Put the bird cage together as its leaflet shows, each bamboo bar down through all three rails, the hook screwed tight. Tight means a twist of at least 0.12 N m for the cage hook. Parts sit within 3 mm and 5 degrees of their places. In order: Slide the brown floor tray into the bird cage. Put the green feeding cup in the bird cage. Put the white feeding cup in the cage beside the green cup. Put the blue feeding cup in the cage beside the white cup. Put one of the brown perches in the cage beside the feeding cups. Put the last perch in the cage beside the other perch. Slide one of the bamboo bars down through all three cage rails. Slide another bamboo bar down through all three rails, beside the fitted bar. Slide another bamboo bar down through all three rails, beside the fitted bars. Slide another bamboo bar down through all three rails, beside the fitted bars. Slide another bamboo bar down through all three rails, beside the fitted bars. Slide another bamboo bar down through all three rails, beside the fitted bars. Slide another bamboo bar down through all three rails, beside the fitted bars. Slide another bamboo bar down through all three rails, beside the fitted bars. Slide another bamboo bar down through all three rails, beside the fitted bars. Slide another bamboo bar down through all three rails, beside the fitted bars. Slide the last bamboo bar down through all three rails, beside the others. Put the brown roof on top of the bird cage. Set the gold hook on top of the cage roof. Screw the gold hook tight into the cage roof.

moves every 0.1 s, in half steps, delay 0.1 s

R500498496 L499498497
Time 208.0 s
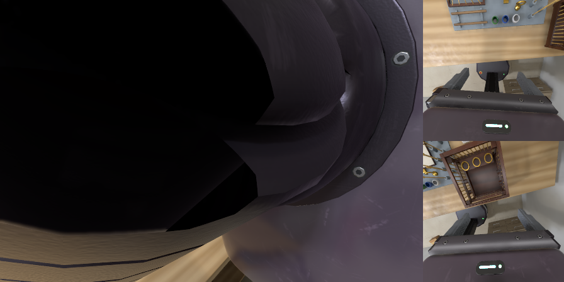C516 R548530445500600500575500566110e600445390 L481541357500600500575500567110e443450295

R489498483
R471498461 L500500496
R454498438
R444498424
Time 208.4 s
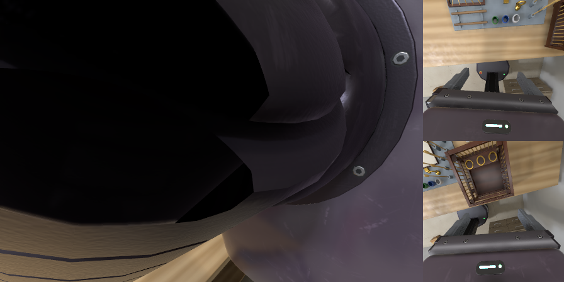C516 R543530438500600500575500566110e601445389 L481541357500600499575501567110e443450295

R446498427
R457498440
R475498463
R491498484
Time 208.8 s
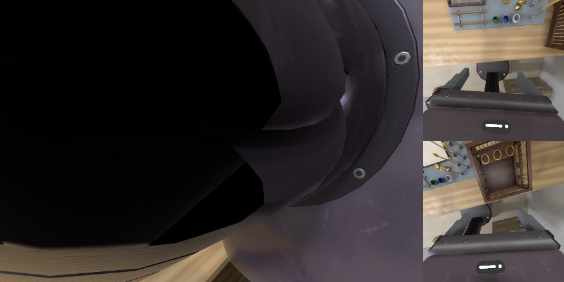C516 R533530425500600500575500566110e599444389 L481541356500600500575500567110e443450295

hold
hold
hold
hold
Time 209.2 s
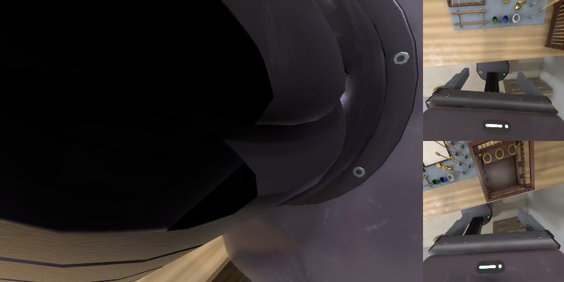C516 R533530425500600500575500566110e599444389 L481541357500600499575500567110e443450295

hold
R498498495
hold
R500498496
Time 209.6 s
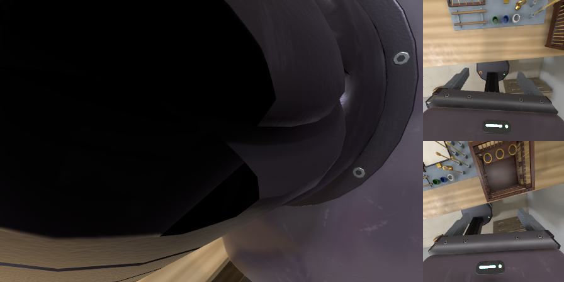C516 R533530425500600500575500566110e599444389 L481541357500600500575500567110e443450295

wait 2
B500498499
B501492497
B502483494
B503474490
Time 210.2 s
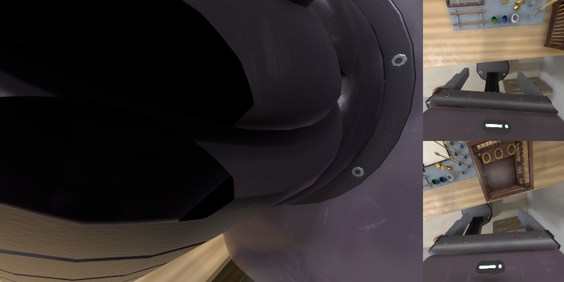C516 R536529426500600500575500566110e602444391 L483541359500600500575500566110e445450299

B503466487
B504459485
B505453483
B505449481
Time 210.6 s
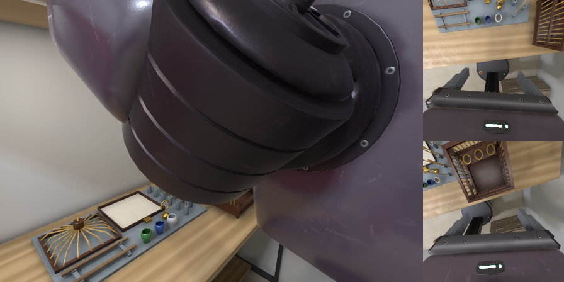C516 R555530441500600500578500562110e619444401 L499541376500600500578500562110e458450316

B505446479
B505445479
B505444479
B505445480
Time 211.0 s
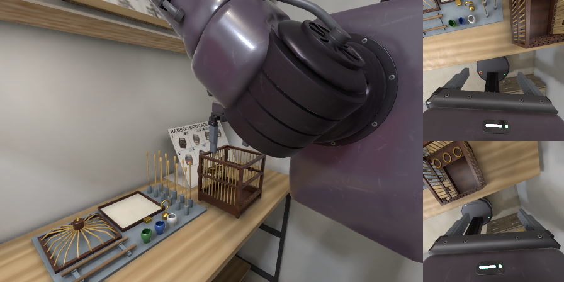C516 R582530458500600500582500557110e643444414 L522541397500600500582500557110e477450340

B505448481
R498496495 B505452482
B504458484
B503465486
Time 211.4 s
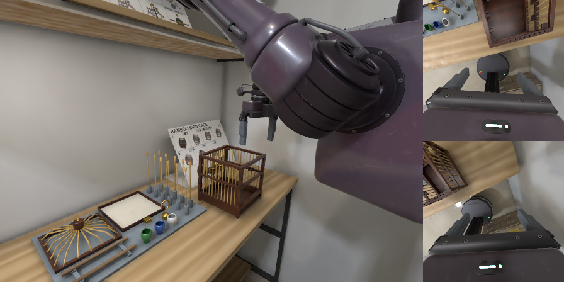C516 R606530472499600500585501552110e665444424 L543541414500600499585501553110e494450359

B503473489
B502481493
B501489496
hold
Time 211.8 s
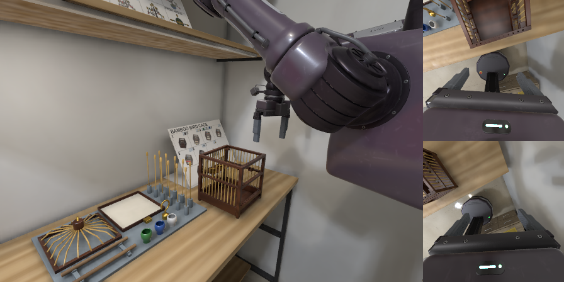C516 R617530477500600500587501550110e674444428 L552541420500600499586501550110e502450367

hold
hold
hold
hold
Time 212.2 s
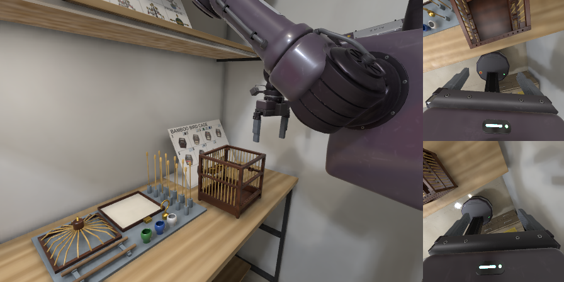C516 R616529476500600500586500550110e674444428 L551541420500600500586500551110e502450367

L503498499
R501492496 L499494497
R497480495e494482505 L497482495e499484502
R495468494e494468506 L497470495e501470504
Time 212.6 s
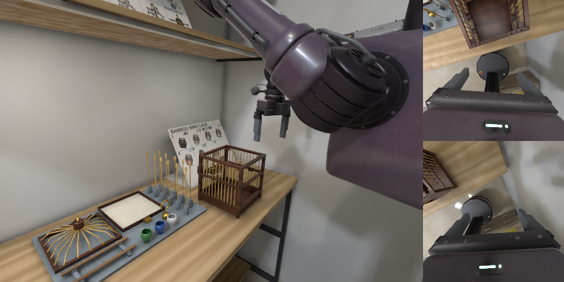C516 R617528477500600500587501550110e674442428 L552539420500600499586501550110e502449367

R497460495e494460505 L499460496e501462504
R501452496e494458500 L501452496e502458501
R501448498e492456500 L501448498e503456499
R501454498e493458502 L499456497e502460501
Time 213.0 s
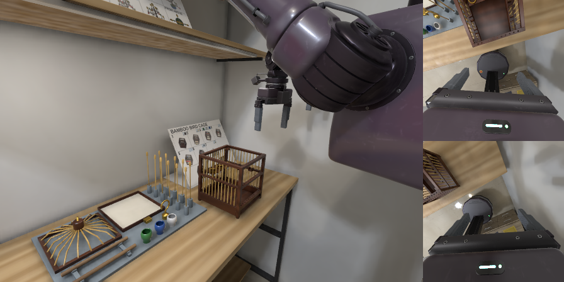C516 R616518476500600500587500550110e674433428 L552529420500600500586500550110e502439367

R499458496e494460505 L499460496e501462503
R499458496e494460505 L499460496e501462503
R499458497e492460504 L499458496e501462503
R499462497e494460505 L499462497e501462503
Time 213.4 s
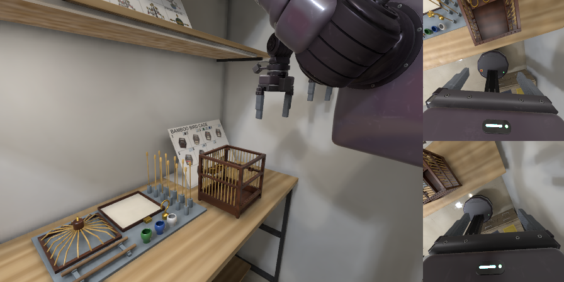C516 R616508477500600500587500550110e674424428 L552520420500600500586500550110e502431367

R499462496e494460505 L499462497e501462504
R499458496e495458503 L499458496e501460503
R499456496e494460505 L499458496e501460503
R499458496e494460505 L499458496e501462503
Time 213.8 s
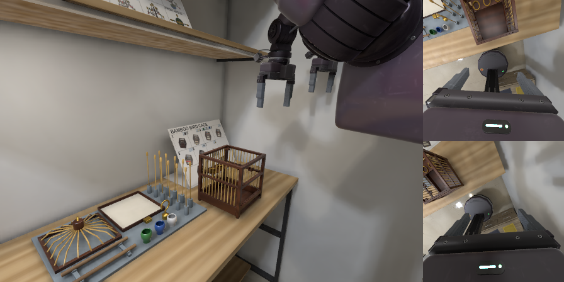C516 R616500477500600500587500550110e674415428 L552511420500600500586500550110e502421367

R499460496e494460505 L499460496e501464504
R499458496e494460505 L499460497e501462504
R499460497e494460505 L499462497e501462504
R499468497e494462506 L499468496e500464506
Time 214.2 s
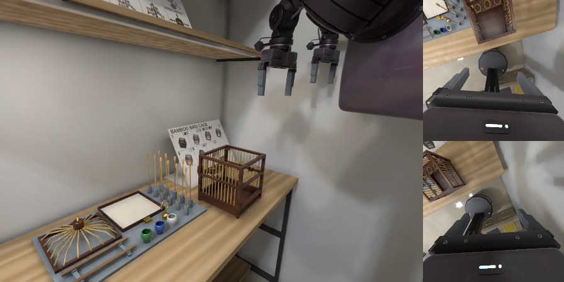C516 R616491477500600500587500550110e674406428 L552502420500600500586500550110e502413367

R501480496e496472507 L499480496e500474506
R501492496
hold
hold
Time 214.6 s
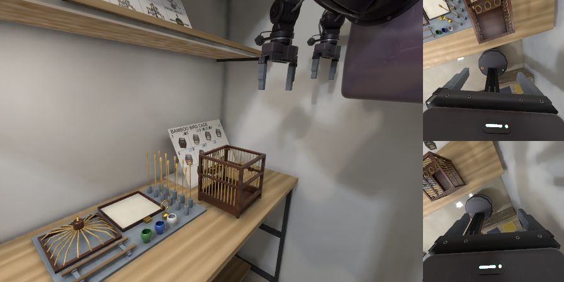C516 R617489477500600500586500550110e674403428 L552500420500600499586500550110e502409367

hold
hold
E503500
E521502
E551504
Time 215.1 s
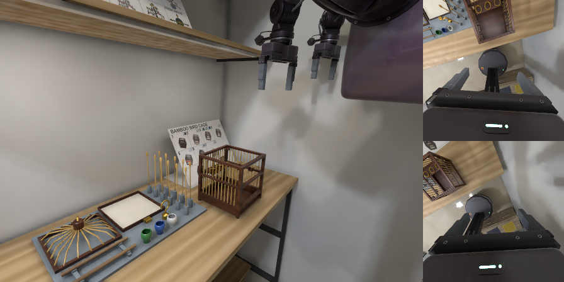C516 R617489477500600500587500550110e674403428 L552500420500600500586500550110e502409367

E582506
E602508
E603508
E584506
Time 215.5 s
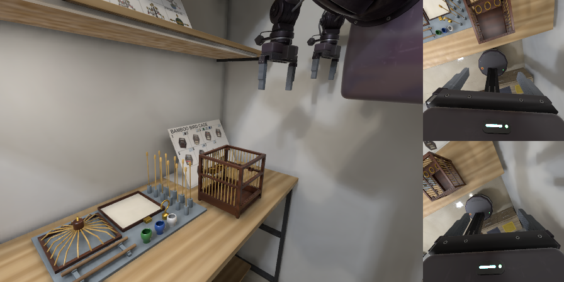C516 R617489477500600500587500550110e674403428 L552500420500600500586500550110e502409367

E551504
hold
hold
hold
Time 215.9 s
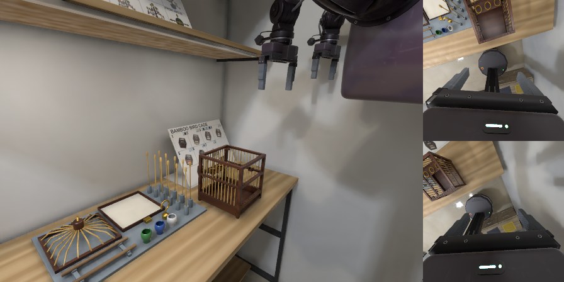C516 R617489477500600500587500550110e674403428 L552500420500600500586500550110e502409367

hold
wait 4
L500500497500496500500
L503500497502492499500
L503502497500490497500
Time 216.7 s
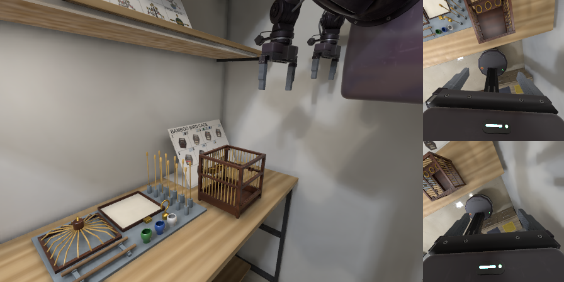C516 R617489477500600500587500550110e674403428 L552500421500600500585500553110e502410367

L503502497500486497500
L502502499502482496500
L503504497502480496500
L504506499501476494500
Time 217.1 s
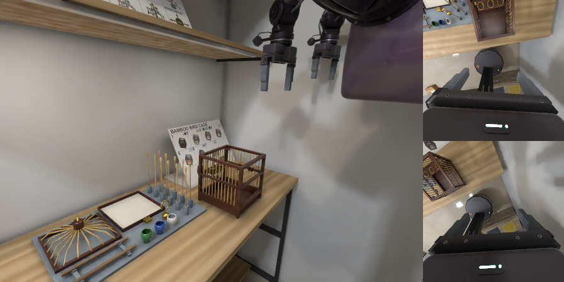C516 R617489477500600500587500550110e674403428 L553501421503600501577498564110e500411368

L506506501501472494500e486524508
L506506501501468494500
L506508501499466493500
L506508501501462492500
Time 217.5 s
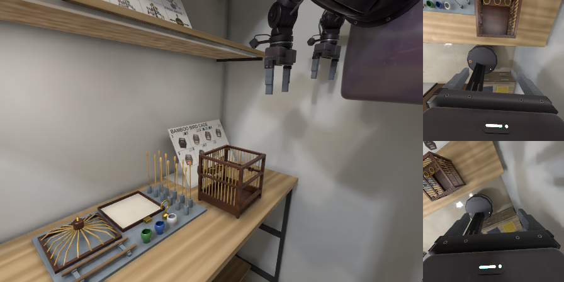C516 R617489477500600500587500550110e674403428 L554503422507600502560494580110e497416369

L507508502501458492500e479530506
L506508501498456491500e481534508
L504510502497452490500e481534505
R499498496 L504510505497450490500e480536504
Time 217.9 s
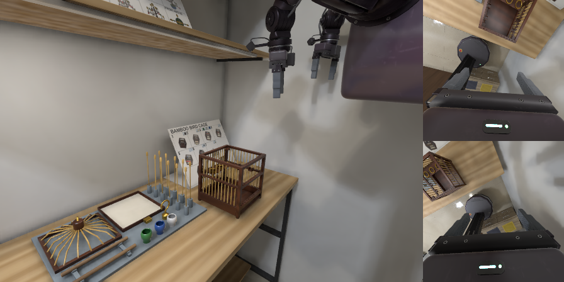C516 R617489477500600500587500550110e674403428 L556505423513599504528492596110e493423370

L504510505496446488500
L503512503496442488500
L503512503494440487500e480540498
L500512503493438485500e480546498
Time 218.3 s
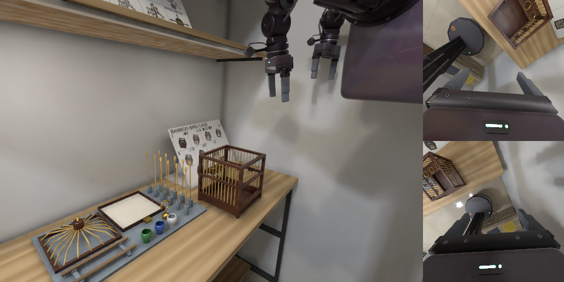C516 R617489477500600500587500550110e674403428 L557508425520598507484496599110e489431369

L497512503492436486500e478546495
L495514504489434486500e482546497
L495516504487430484500e481546492
L491516505487428484500e484544490
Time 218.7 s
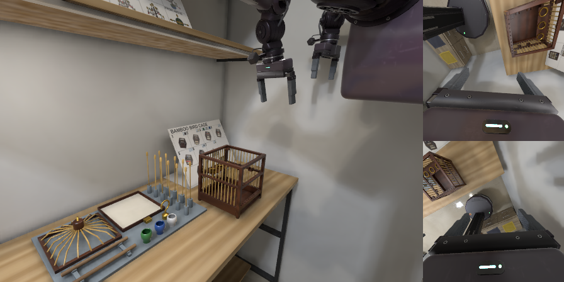C516 R616489477500600500587500550110e674403428 L556511426526596511437508577110e484441368

L490518503485426484500e487544490
L488520502483424483500e487546487
L486520501482424484500e482546484
L483520501482422484500e487548484
